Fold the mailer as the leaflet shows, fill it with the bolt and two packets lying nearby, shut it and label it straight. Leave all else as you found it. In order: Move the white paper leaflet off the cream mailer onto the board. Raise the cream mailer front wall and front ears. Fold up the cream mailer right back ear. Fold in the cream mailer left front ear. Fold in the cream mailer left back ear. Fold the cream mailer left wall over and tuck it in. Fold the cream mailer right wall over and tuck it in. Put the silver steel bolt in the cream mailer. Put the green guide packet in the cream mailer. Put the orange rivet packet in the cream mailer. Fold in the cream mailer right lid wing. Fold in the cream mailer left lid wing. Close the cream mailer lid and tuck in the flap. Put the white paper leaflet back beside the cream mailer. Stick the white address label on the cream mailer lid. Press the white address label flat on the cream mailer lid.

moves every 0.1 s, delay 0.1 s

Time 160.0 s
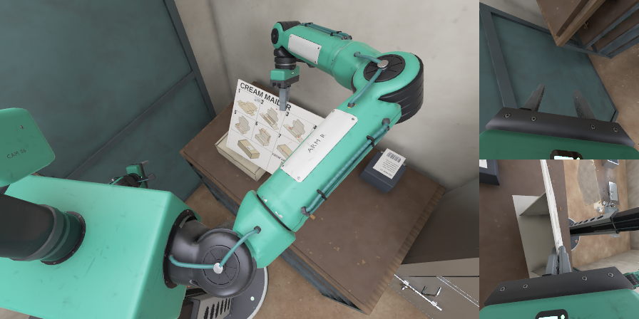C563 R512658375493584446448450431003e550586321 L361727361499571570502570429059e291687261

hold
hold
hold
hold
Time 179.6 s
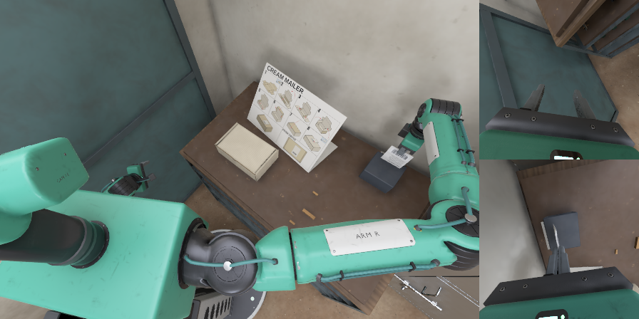C563 R613698350500600500433500426000e577621266 L361727361498571570502570429059e289700265

R498494498
hold
R499498499
hold
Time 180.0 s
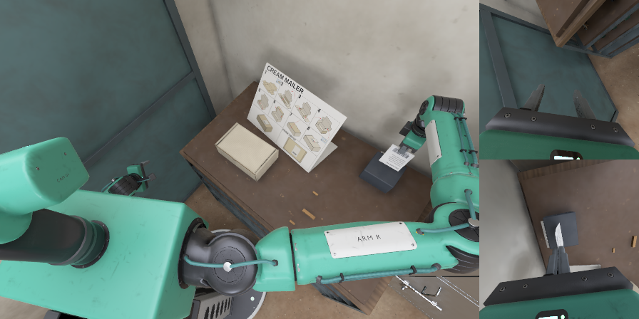C563 R613696349500600500433500426000e577621265 L361727361498571570502570429059e289700265

hold
hold
hold
R498498498
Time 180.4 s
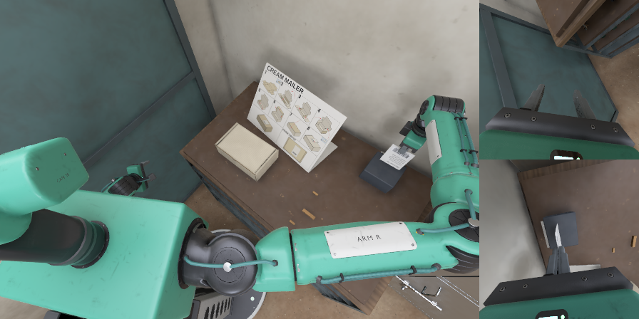C563 R613696349500600500433500426000e577621265 L361727361498571570502570429059e289700265

hold
hold
hold
R482485488504486496500
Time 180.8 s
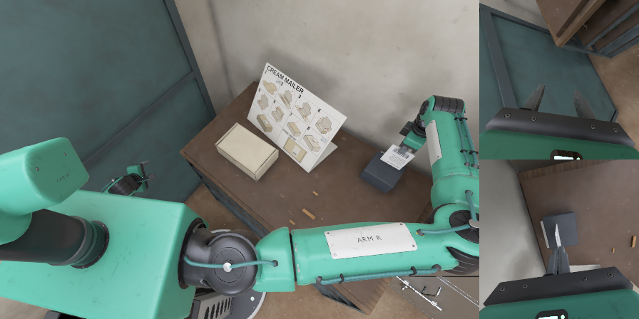C563 R613695349500600500433500426000e577621265 L361727361498571570502570429059e289700265

R465470477508472491500
R456464473510466489500
R453465478509464488500 L501498499500500500495
R452468487508462486500 L514494513498502499500
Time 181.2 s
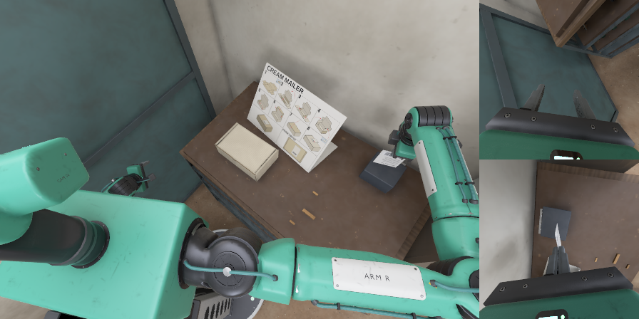C563 R598684341512598513469516406000e577626244 L361727360498571570502571429059e289700265

R450470496507461484500e493517470 L528490526496504498496
R448474504507461482500 L535487531495505498500
R447477509507461481500 L535486530495505498496
R445482513505462479500 L534486529495506498500
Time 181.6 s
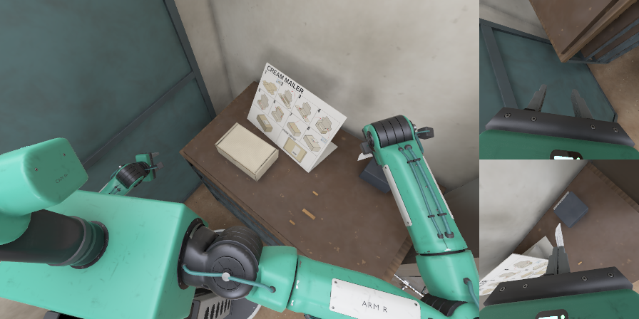C563 R576672341524591534532526409000e573632230 L374722371504575566499566425046e299708279

R444484519505463477500 L534486528495506498496
R444489525505465476500 L534486528495505498500
R445494530505466476500 L534486528494505498496
R446498533504469475500 L535486529494506498500
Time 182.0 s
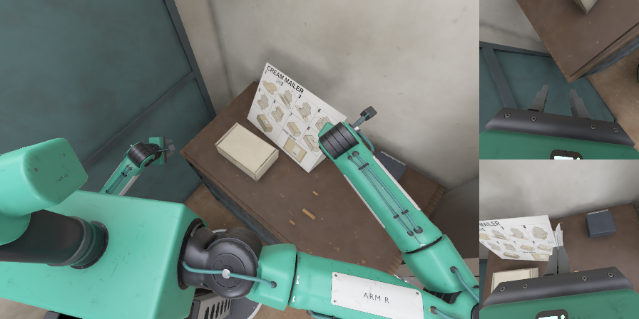C563 R552666351530578555581509442000e575629235 L391716384511580559494560420038e315714300

R447502534504472475500 L535486529495506497495
R447505534504473475500e500481562 L534485528495506497500
R448507534504475475500 L534485527494506498495
R450508534504477475500 L534485527494506498500e538490535
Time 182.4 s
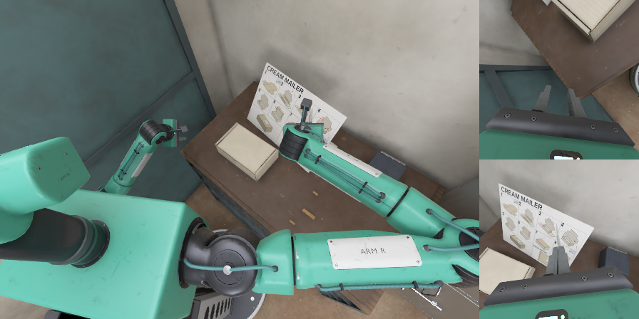C563 R529668367531563572595475481000e577621258 L407710396518585550488552416028e331713319

R450512534503479475500 L535486527494506497495e537487532
R450514534504480475500 L535486526494506497500
R450516533504481475500 L535485526494506497495
R451518532504483475500e463503570 L535485526494507497500
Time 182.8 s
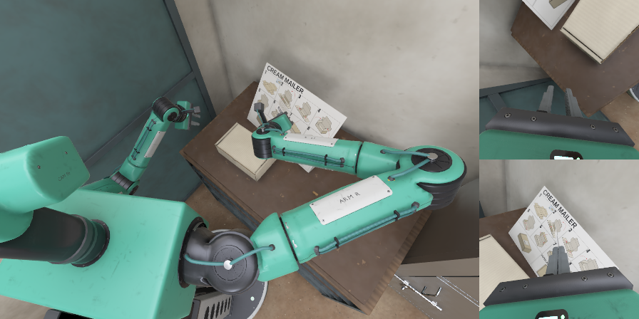C563 R511674381528550582583444506000e571616292 L421705407524588541483545412024e348707334

R452520531504484476500e460510563 L535485526494507497494
R452521531505485476500 L536485526493507497500
R452523529505486476500e460525548 L536485525493507497496
R452525527505487476500 L536485525493507496500
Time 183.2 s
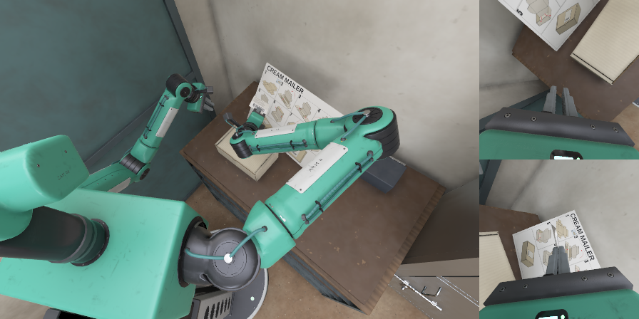C563 R487684399522533592548414519000e555620320 L440698420532591526474535410007e363696347

R453527526505488476500e455528538 L536485525492508496493
R453527526505488477500e456530531 L536484524492508497500
R456526523505490479500e460531524 L534485523493507497500
R473515513503494487500e476519513 L520491513496504498500
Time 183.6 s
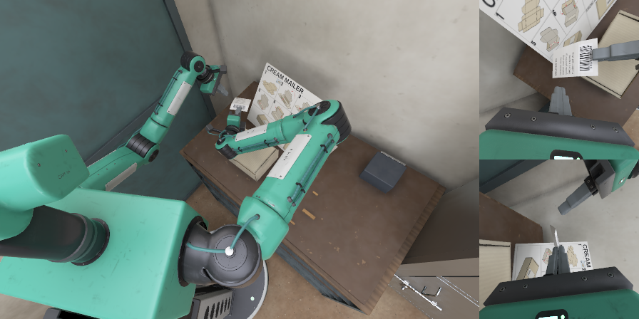C563 R469695410515521596514403519000e536632338 L455693430537592512465526410000e379679358

Re493507503 L505497503
R500497499 L498498498501500499500
R500498498500500500500
hold
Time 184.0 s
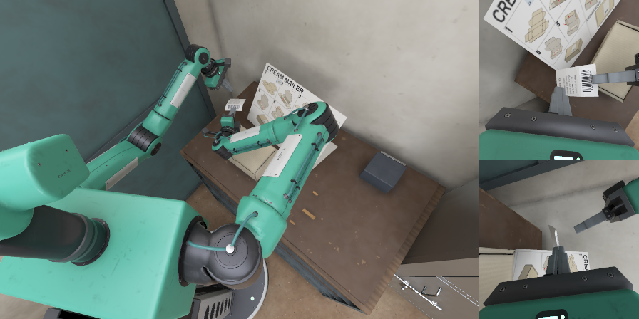C563 R462699414512517598502402517000e530637341 L461691433540592507462523410000e384672360

B499506493
B496516481
B493527468
B492537458
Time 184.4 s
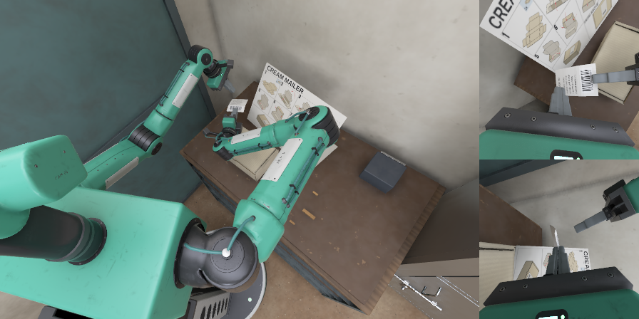C563 R465700412516518597503402518000e529637338 L464691431540592505458523412000e384672361

B490547447
R498499500 B489554438
B488558433
B488562429
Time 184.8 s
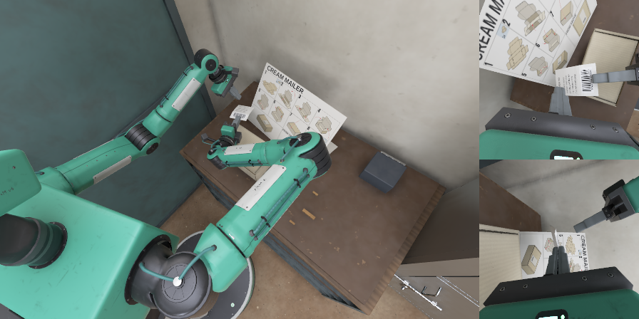C563 R468699402530517594505402517000e521637318 L470691421540592500446523419000e381673364

B488563427
B489562429
B489558433
B489553438
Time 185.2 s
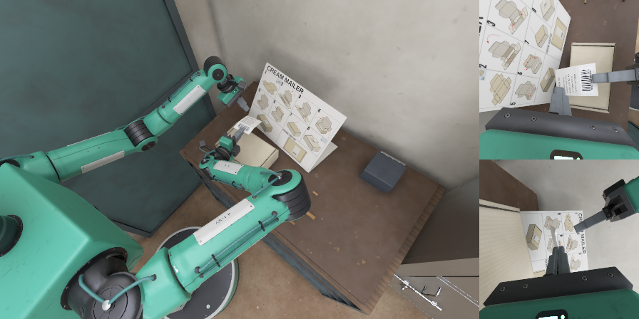C563 R472699385552517583509402515000e506637293 L479691403539592490428523435000e379672369

B490546446
B492538456
B494528468
B496517480
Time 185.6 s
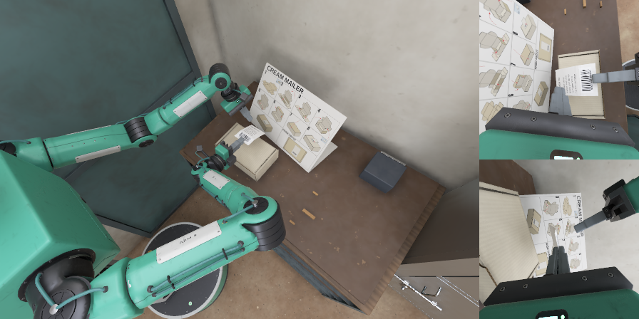C563 R473699375564517575511402514000e490637277 L482691392537591484419523445000e378672372

hold
hold
R500502497 L501500497 B500500500
R496515496 L502507496
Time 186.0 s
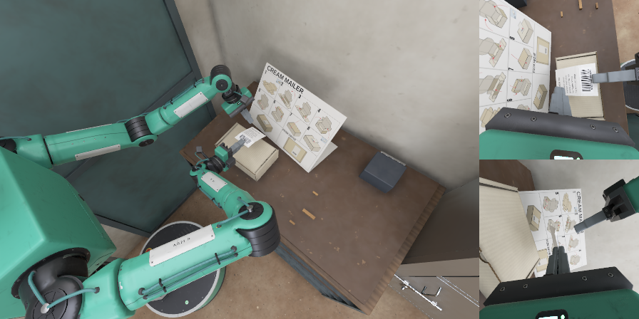C563 R473700372566518573512402513000e487637274 L483691389536592483418523448000e378672373

R490529496500499500500e495529499 L503514496
R489534495500498500500e495535494 L504517497
R493533494 L505518496
R495527494 L506518494
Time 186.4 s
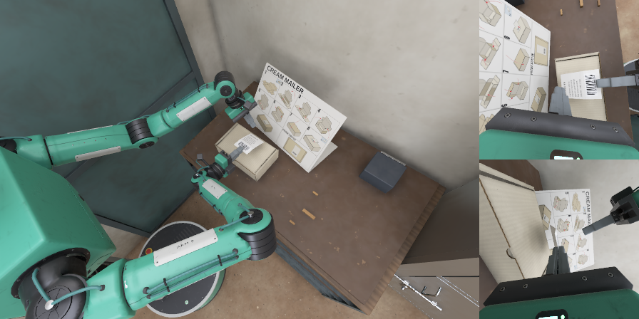C563 R470712370565518574512402513000e485647273 L485698387536592483417523448000e378673372

R495520496 L505516494
R496515497 L502508497
R496512497
R497507497 L498499500
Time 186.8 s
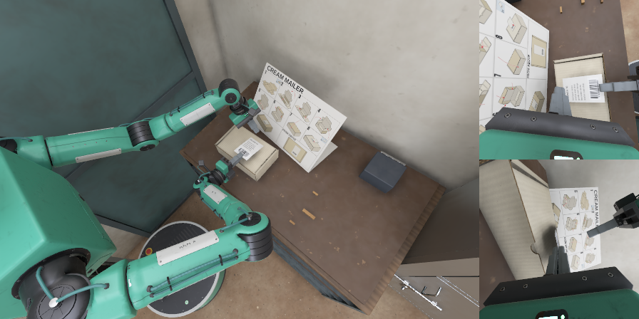C563 R469720369565518574512402513000e483655273 L487704385536592483417523448000e379674369

R497503498
hold
R498500500
hold
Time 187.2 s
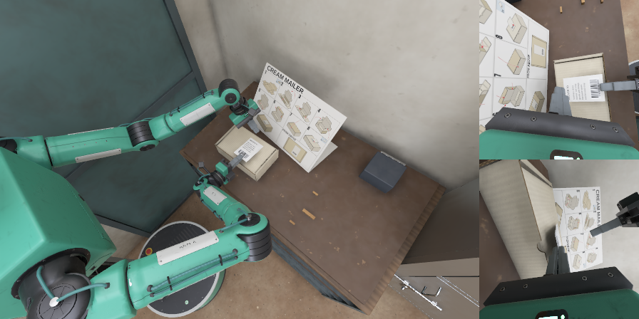C563 R468723368565518574512402513000e482657273 L487704385536592483417523449000e379674369

R499499500
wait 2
L498498500
R499499499e500498502
Re500498502 L498498500
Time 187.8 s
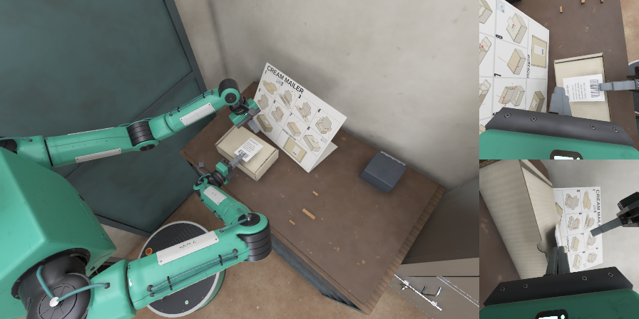C563 R468723368565518574512402513000e482657273 L487703386536592483417523448000e379674369

hold
hold
hold
L498517497
L498536494
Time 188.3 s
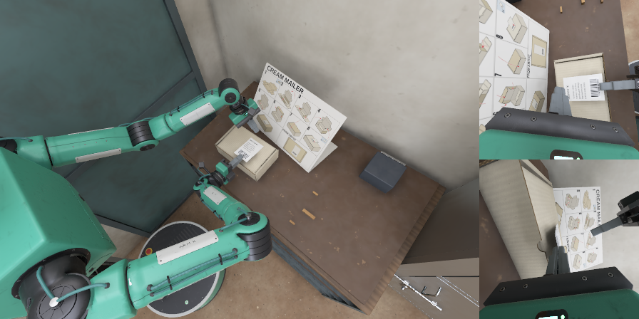C563 R468723368565518574512402513000e482656273 L487704386537591483418523449000e379674370

R499499500 L497545492
L498541493
L498528495
L498513498
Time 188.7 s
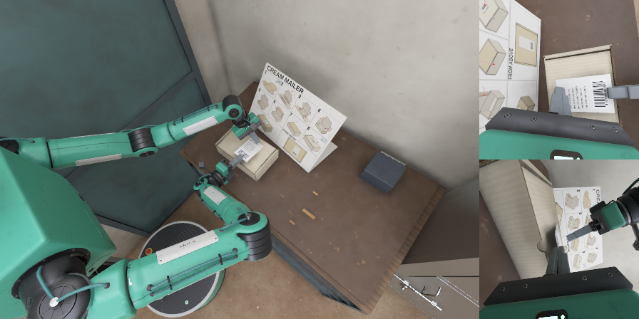C563 R468723368565518574512402513000e482657273 L487723383536592483417523449000e377680366

L498508499
L498507500
L498504499
hold
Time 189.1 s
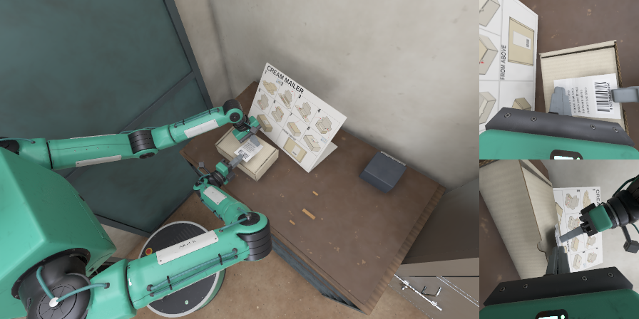C563 R468723368565518574512402513000e482656273 L487727383536592483417523449000e377681365

L499500500
hold
hold
L499501500
L499502500
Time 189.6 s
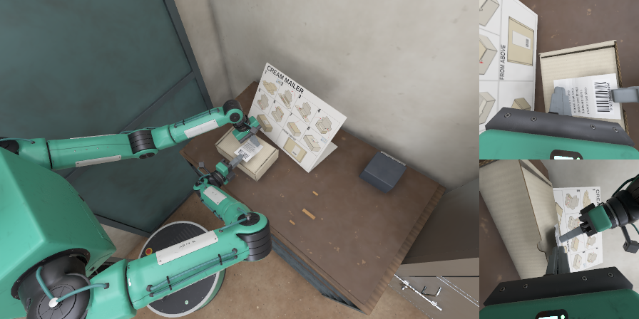C563 R468723368565518574512402513000e482657273 L486727383536592483417523449000e377681365

hold
L499502500
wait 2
R499499500500500500510
R499499500500500500508
hold
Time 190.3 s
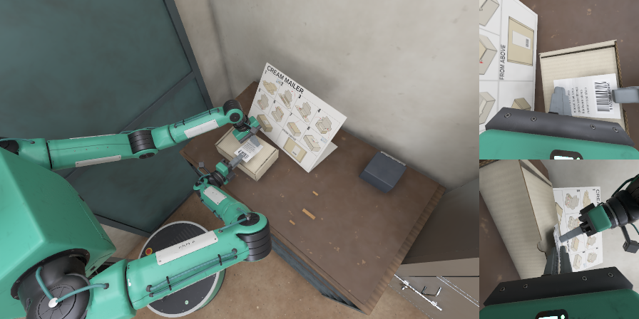C563 R468723368565518574512402513010e482657273 L486727383536592483417523449000e377681365

hold
R499500500500500500506
hold
hold
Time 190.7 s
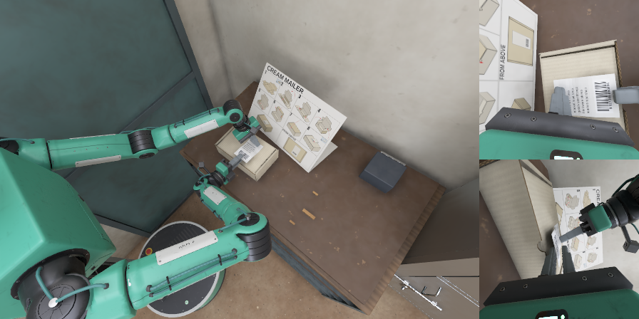C563 R468723368565518574512402513012e482657273 L486727383536592483417523449000e377681365

hold
R496497497500500499504
R491493491
R488491486500500500504
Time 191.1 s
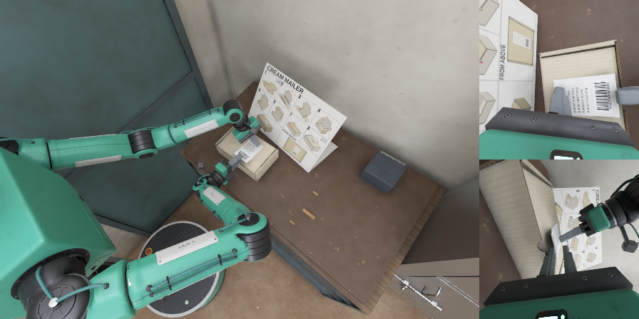C563 R468723368565517574512402513016e482657273 L487727383536592483417523449000e377681365

R488490485e503496496
R486490483500500500508e503497496
R482489479e503507487
R478489474500500500509e503513481 L498499499
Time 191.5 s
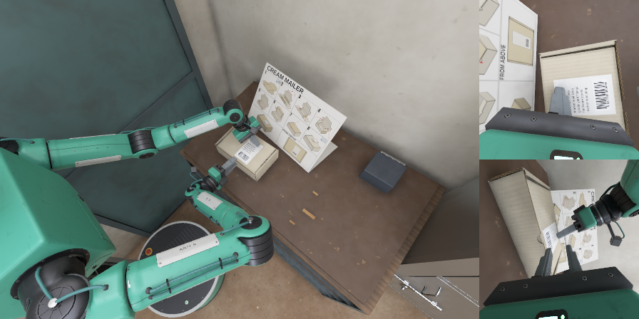C563 R462719361565518574512402513028e483656270 L487727383536592483417523449000e377681365

R476488471e502512483 L496492497
R480490477e500511487 L490489489
R489494489 L480493478
L479502478
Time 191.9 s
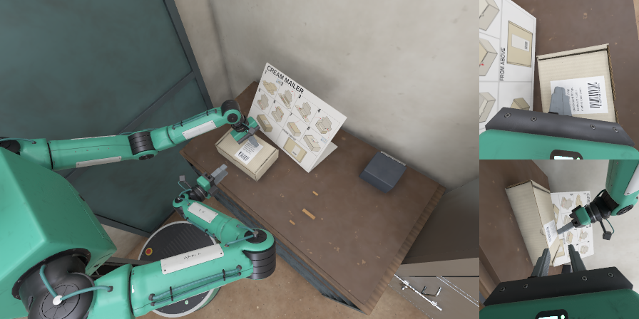C563 R453715350565518574512402514037e484661263 L485725381536592483417523449000e375684365

L489510490
L498511498
hold
hold
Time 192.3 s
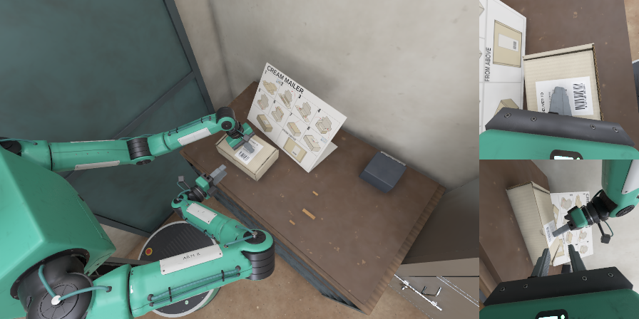C563 R452714350565518574512402513037e484661263 L480727375537592483418524449000e370690363

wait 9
L498498498
L496491497
L490489490
L481494479
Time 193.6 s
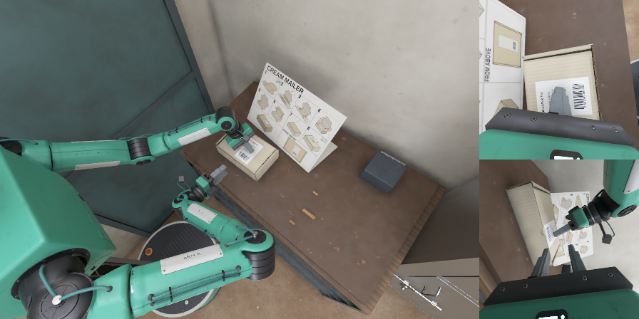C563 R452714350565518574512402513037e484661263 L479726375536592483417523449000e369691363

R498499499 L481502479
L490509489
L497510498
L499506500
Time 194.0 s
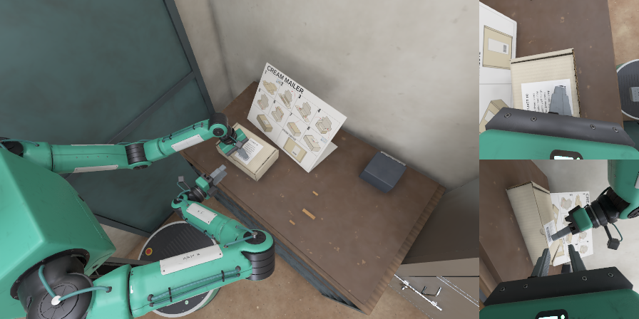C563 R452714350565518574512402513037e484661262 L473727368537592483418524449000e363697361

hold
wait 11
R499500500
hold
hold
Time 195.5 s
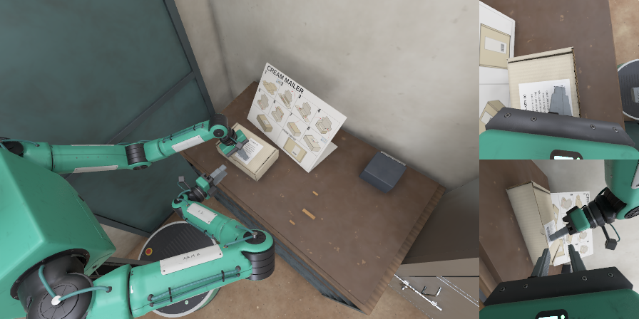C563 R452715350565518574512402513037e484661262 L473728368536592483417523449000e363697361

hold
L499483501
L496466503500500500521
L488463510
L478471517500500500540
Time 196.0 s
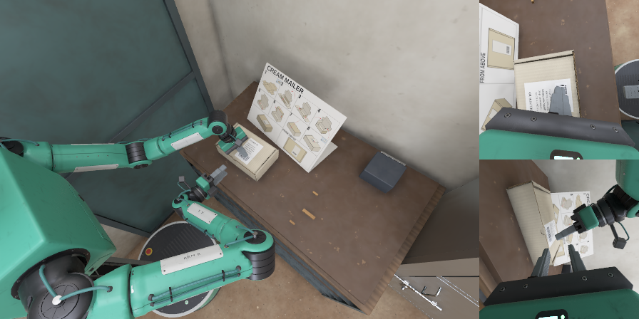C563 R452715350565518574512402513037e484661262 L473723368536592483417523449000e364696362

L471477522
L469481524500500500523
L471485522e486502512
L476487520500500500505
